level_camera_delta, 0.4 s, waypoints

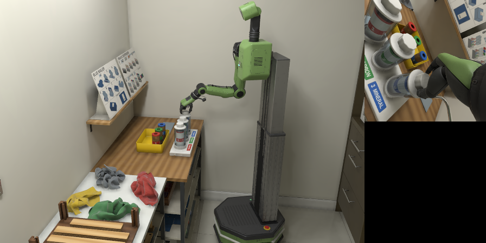R 16 938 2571, -12 93 35, -95 0 -32, 30, tips 16 14 124, 15 74 125, 6 43 74, -10 40 66. Base. Camera 1141, 0 37 93, 100 1 0

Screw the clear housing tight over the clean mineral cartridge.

R500500500489516498482t504550481i507454478m500500495r500500495 B500500500
